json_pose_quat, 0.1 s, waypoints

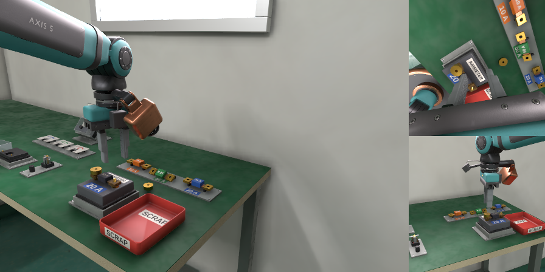R 692 -28 109, 0 -1 -100, 83 -56 0, 38. Camera 163 -385 359, 92 24 -31, 27 -96 4
{"arm": {"position": [0.692, -0.028, 0.109], "rotation": [0.002, 0.884, 0.467, -0.001], "gripper": 0.038}}

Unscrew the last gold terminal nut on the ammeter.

{"arm": {"position": [0.663, 0.005, 0.108], "rotation": [-0.002, 0.978, 0.208, 0.000]}}
